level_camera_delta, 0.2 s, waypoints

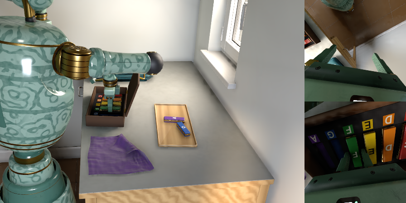R -167 818 1478, 0 100 1, -2 -1 100, 36. L -536 584 1709, 0 100 0, -82 0 57, 110. Base. Camera 1617, 2 47 88, 100 -4 0

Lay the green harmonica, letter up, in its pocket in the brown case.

R500500500500500500505 L500500500 B500500500
